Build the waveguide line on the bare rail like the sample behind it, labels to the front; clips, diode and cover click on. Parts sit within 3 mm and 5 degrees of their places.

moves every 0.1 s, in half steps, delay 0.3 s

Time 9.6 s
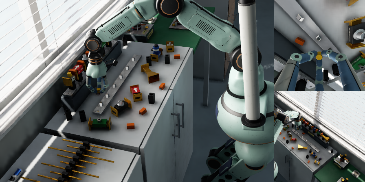C535 R442728587493600504486503401012t500485646i512507646m488506646e523627579

R598500537500544497500
R599504538500544497500
R599508538501544499500
R597512538501542499500
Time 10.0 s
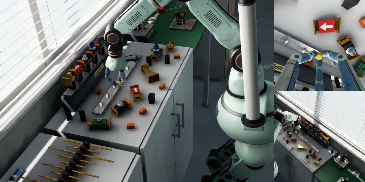C535 R464727595496600506454503411012t500485646i512507646m488506646e536615581

R592522536501538499500
R583532532501530499500
R555540520501518499500
R527542511501508499500
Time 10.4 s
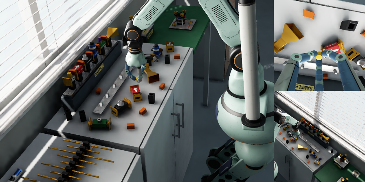C535 R486731604498600507428503430012t500485646i512507646m488506646e547608583

R508528503
hold
hold
hold
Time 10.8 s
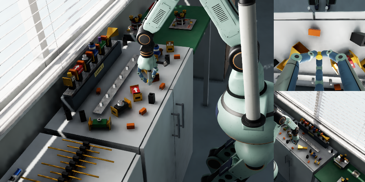C535 R493738607499600508423504437012t500485646i512507646m488506646e547609585

R499504501496500501500
R499508501493500504500
R499510501
R500510500
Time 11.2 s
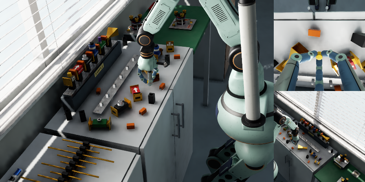C535 R493739607498600507423503437012t500485646i512507646m488506646e546609586

R499512499499500501500
R500512500
R501512501
R500512500
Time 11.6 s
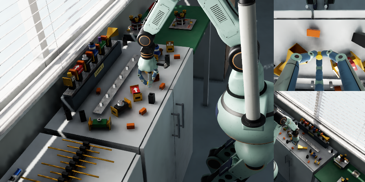C535 R493741607497600505423500437012t500485646i512507646m488506646e545610587

R499510499
R500510500
hold
hold
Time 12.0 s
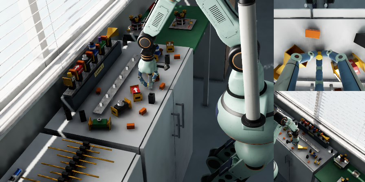C535 R493744607496600504423500437012t500485646i512507646m488506646e543611587

hold
Rt500504499i495497498m506497498
Rt500501500i499500500m501500500
Rt500498500i502501500m498501500
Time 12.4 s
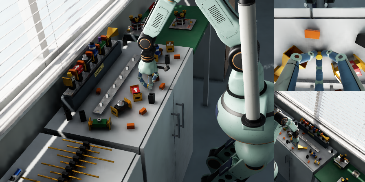C535 R493744607496600504423500437012t500485646i512507646m488506646e543612588

Rt500496500i504502500m497502500
Rt500493499i506503499m493504499
Rt500493500i506503500
Rt500496500
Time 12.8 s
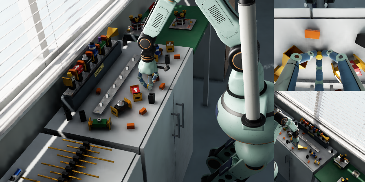C535 R493744607496600504423500437017t500483646i514508646m486508647e543612588

hold
hold
Rm500500501
R499488499
